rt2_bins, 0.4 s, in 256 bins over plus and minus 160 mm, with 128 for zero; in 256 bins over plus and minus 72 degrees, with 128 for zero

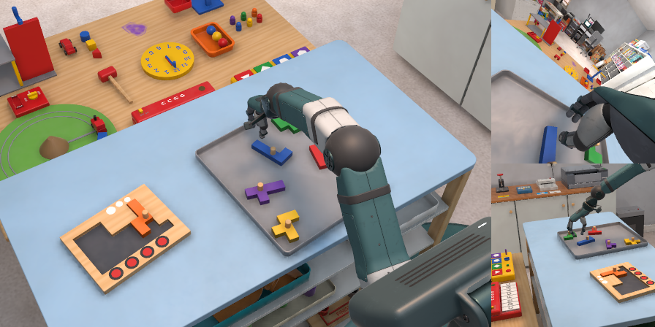R 670 -266 72, -2 -3 -100, 90 -43 0, 29, tips 15 25 124, 24 69 125, 6 69 125. Base. Camera -84 586 1277, 44 -47 -77, -73 -69 0

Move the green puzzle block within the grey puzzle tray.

0 122 55 122 129 126 115 180 128 128 128 128 128 128 128 128 128 128 128 128
